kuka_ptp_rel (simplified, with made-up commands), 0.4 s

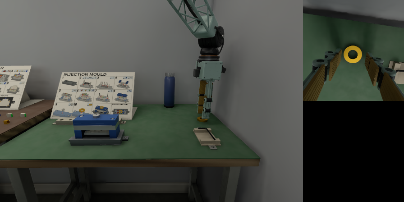R joints 45 74 42 0 65 46, 790 -758 831, -1 1 -100, -100 2 1, 62. Torso joints 166. Base. Camera 97 -494 1089, 96 -1 -28, -1 -100 -1

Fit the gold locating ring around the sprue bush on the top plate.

PTP_REL {A1 0.03, A2 0.09, A3 -0.11, A4 0.01, A5 0.02, A6 -0.03}
